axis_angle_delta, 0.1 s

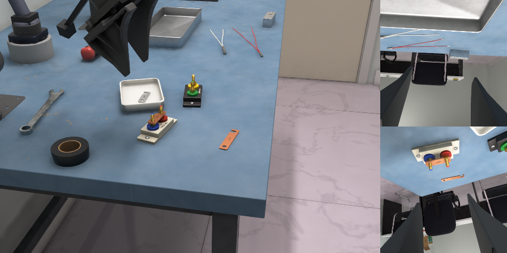R 346 -270 121, 63 -12 -77, 21 98 2, 58. L 292 292 121, 76 -5 -65, 15 98 10, 75. Camera 582 -931 410, -18 84 -51, 98 20 -1

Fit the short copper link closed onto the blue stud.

right position: -0.3 -0.1 -0.1; rotation: -0.54 0.57 -0.62 0.5
left position: 0.0 0.0 0.0
